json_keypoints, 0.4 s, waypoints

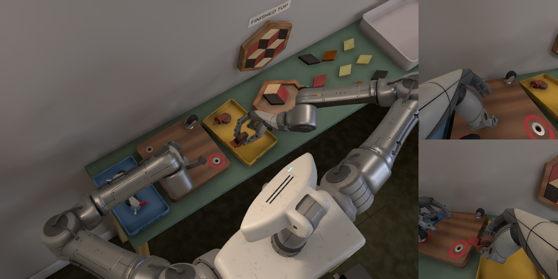R 478 -243 93, -1 65 -76, 100 5 2, 22, tips 16 32 134, 26 70 135, 8 71 135, -11 47 60. L 521 -32 90, 11 -49 -87, -99 -14 -5, 51, tips 13 -18 134, 26 -84 136, 7 -85 136, -11 -44 71. Camera -68 336 1446, 38 -31 -87, -54 -84 6
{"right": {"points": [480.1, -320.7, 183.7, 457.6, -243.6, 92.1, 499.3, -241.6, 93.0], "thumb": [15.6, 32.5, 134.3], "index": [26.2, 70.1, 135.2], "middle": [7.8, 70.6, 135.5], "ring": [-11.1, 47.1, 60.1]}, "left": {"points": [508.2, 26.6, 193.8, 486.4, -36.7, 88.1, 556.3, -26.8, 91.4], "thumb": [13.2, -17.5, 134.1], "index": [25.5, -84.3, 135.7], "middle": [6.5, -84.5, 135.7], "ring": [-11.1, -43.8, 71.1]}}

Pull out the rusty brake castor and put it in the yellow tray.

{"right": {"points": [482.1, -337.6, 153.5, 467.3, -259.6, 62.5, 493.7, -258.5, 63.0], "thumb": [11.6, 44.4, 131.0], "index": [25.7, 64.3, 133.1], "middle": [7.4, 65.3, 133.8]}, "left": {"points": [523.6, 54.0, 211.4, 504.6, 21.1, 92.0, 575.9, 20.7, 102.5], "thumb": [13.3, -16.4, 134.1], "index": [25.5, -84.9, 135.7], "middle": [6.5, -85.1, 135.7], "ring": [-11.0, -43.0, 72.4]}}
